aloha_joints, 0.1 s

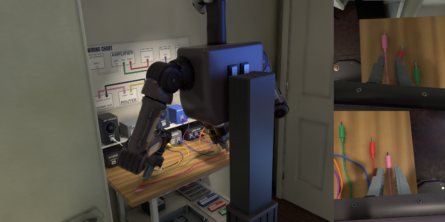R joints -2 40 -45 103 50 -97 87, 346 -329 902, 0 -51 -86, -100 0 0, 19. L joints 4 29 -49 104 -5 -104 135, 352 189 911, 8 50 -86, 99 -15 0, 19. Torso joints 915. Base. Camera -714 736 1565, 81 -52 -27, -56 -82 -7
[0.076, 0.508, -0.863, 1.816, -0.083, -1.819, 2.352, 0.17, -0.039, 0.699, -0.791, 1.794, 0.870, -1.695, 1.524, 0.17, 0.915, 0.000, 0.000, 0.000]

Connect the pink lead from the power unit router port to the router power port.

[0.029, 0.509, -0.787, 1.775, -0.028, -1.798, 2.359, 0.17, -0.054, 0.686, -0.770, 1.778, 0.872, -1.672, 1.506, 0.17, 0.915, 0.000, 0.000, 0.000]
